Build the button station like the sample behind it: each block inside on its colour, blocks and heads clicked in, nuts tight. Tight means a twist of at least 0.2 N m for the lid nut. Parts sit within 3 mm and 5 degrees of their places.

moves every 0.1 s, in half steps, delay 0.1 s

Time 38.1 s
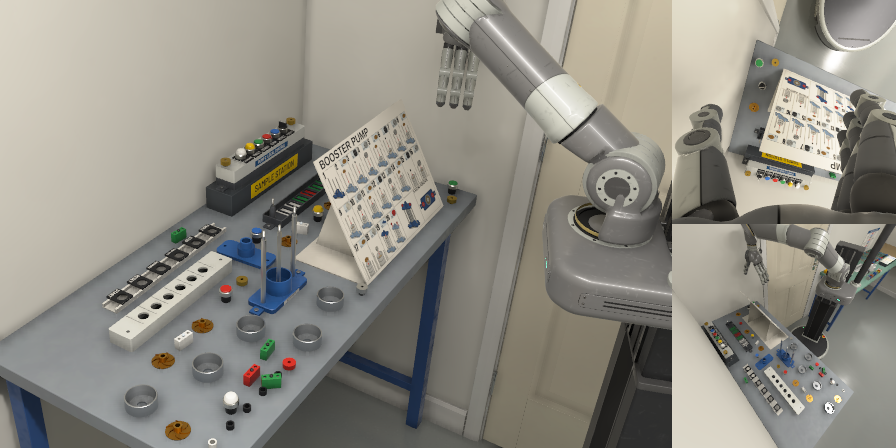C532 R582677696500600500481500402152t500408676i530590678m500590678r470590678e566603599

hold
B504500500
B514500500
B528500500
B542500499
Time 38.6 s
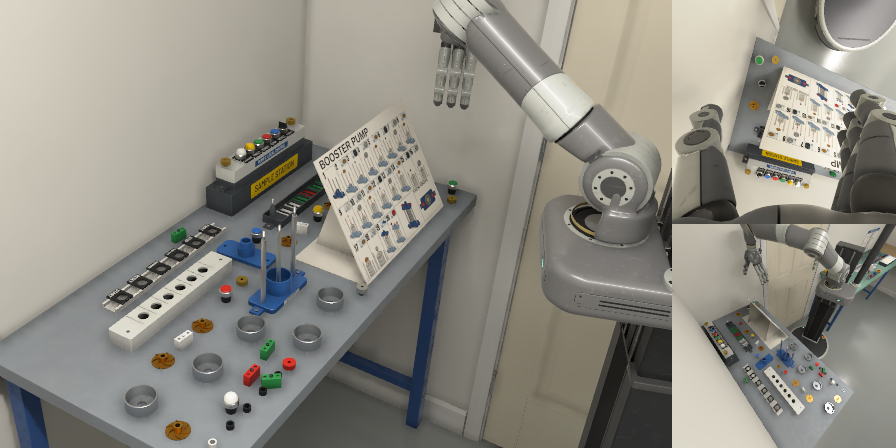C532 R579677697499600500481500402152t500408676i530590678m500590678r470590678e564603600

B552500499
B557500499
B560500500
B559500500
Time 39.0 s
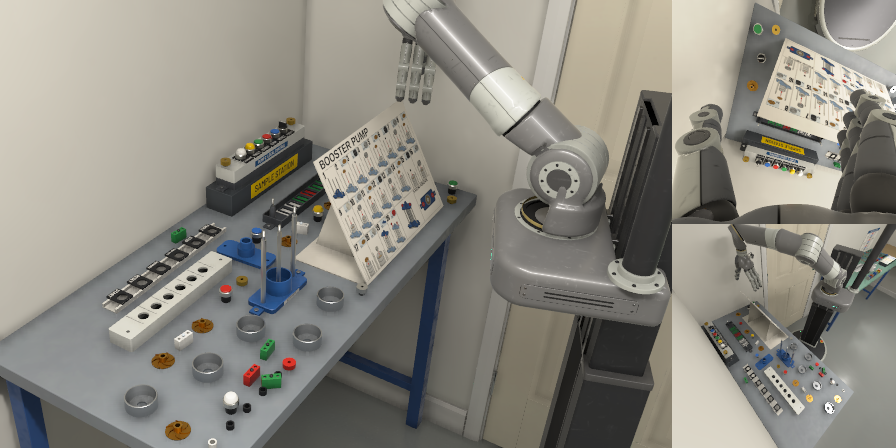C532 R556677702500600500481500402152t500408676i530590678m500590678r470590678e543603604

B554500499
B546500499
B535500500
B522500500
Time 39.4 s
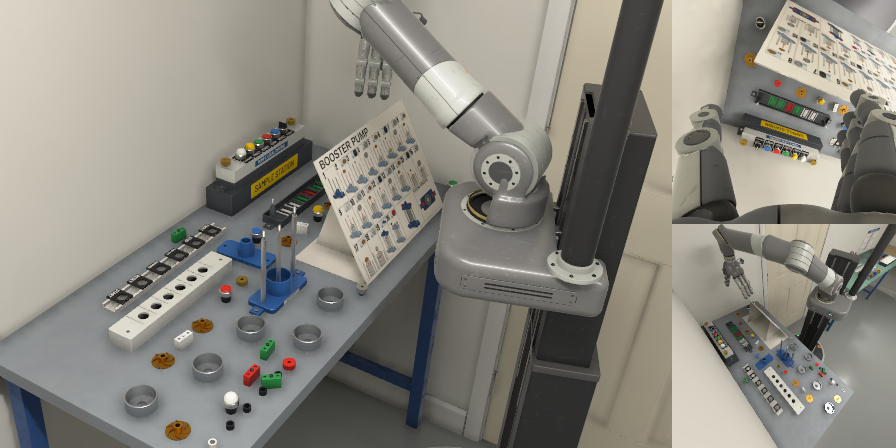C532 R534677706500600500481500402152t500408676i530590678m500590678r470590678e519603608

hold
hold
B500500500
Ri500503499r500503499
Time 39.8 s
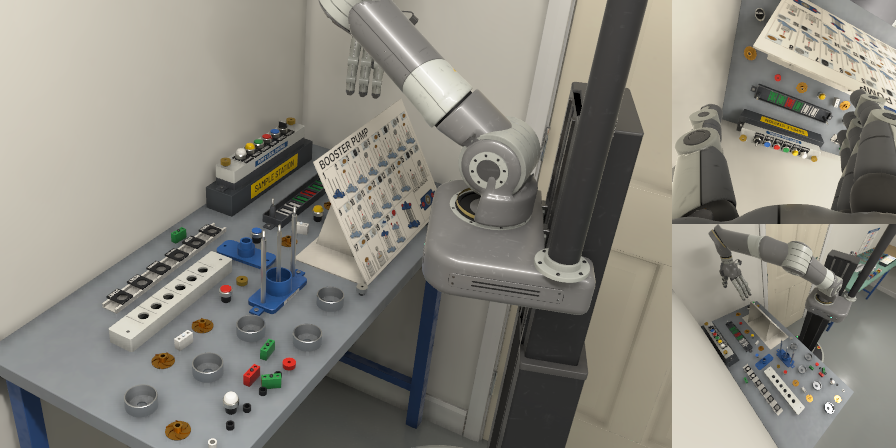C532 R531677707500600500481500402152t500408676i530590678m500590678r470590678e514603609

Ri500513494r500513494
Ri500520490r500520490
Ri500528483r500528483
Ri500522485r500522485
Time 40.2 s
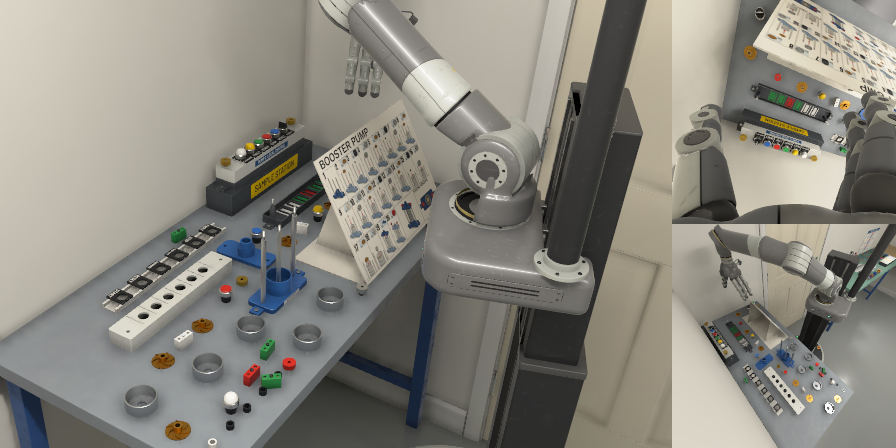C532 R530677707500600500481500402152t500408676i530606671m500590678r470606671e514603609

Ri500512491r500512491
Ri500506495r500506495
Ri500503497r500503497
Rt500501500m500499500
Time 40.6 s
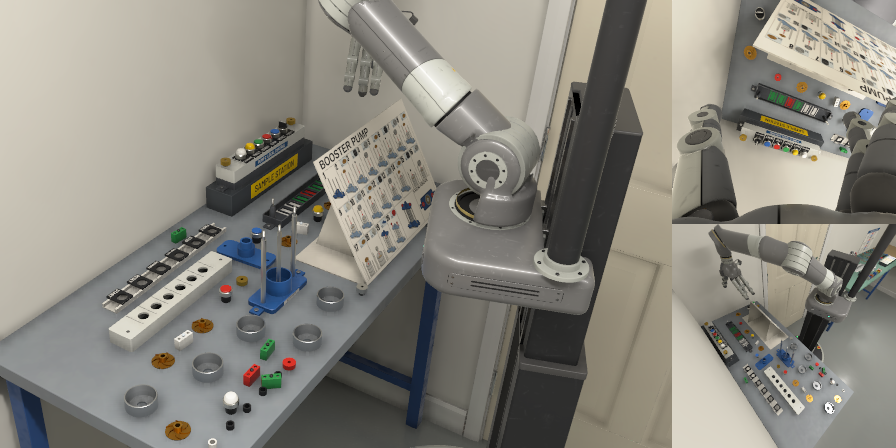C532 R530677707500600500481500402152t500407676i530623658m500590678r470623658e514603609

R495500494t500509500m500491500
R492502485500498500500t500512500m500488500
R486502472500494500500t500511499m500489499
R480502464499492502500t500509499m500490499
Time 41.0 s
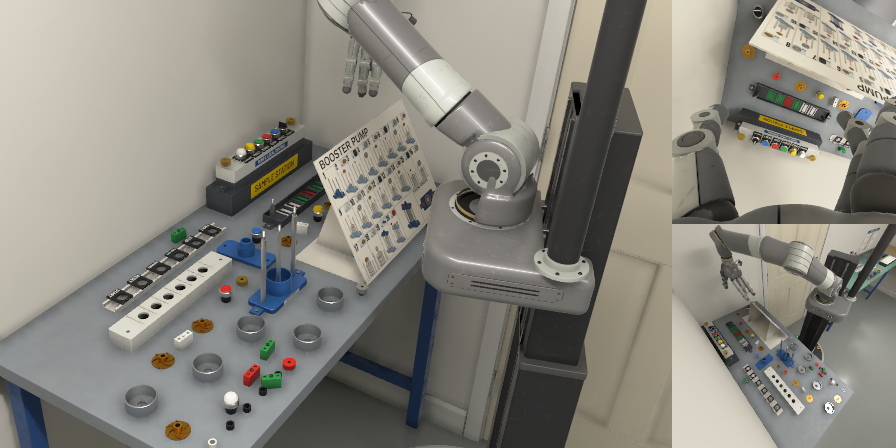C532 R529677704500600500482500402139t500417677i530621660m500580679r470621660e513603608

R474502454499490502500t500508500m500489500
R470504447499490502500t500507500m500488500
R463506436499488502500t500507500m500488500
R459506429497486501500t500507500m500488500
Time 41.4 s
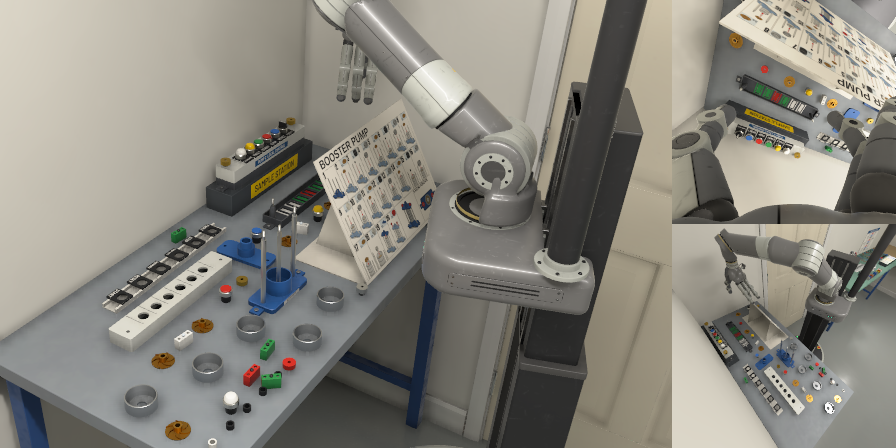C532 R523678694498600500490500401117t500426676i530621660m500566678r470621660e511599598

R459504424497486501500t500507500m500488500
R459506424497484503500t500508500m500488500
R457506424497484503500t500509500m500488500
R458506426497486501500t500509500m500488500
